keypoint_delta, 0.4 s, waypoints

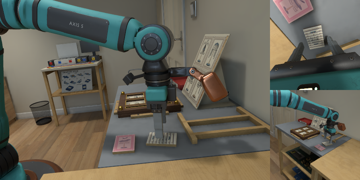R 45 248 465, 0 100 1, 23 0 97, 72. Camera 293, -3 28 96, 99 11 0

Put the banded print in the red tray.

R499529501501499498501501498
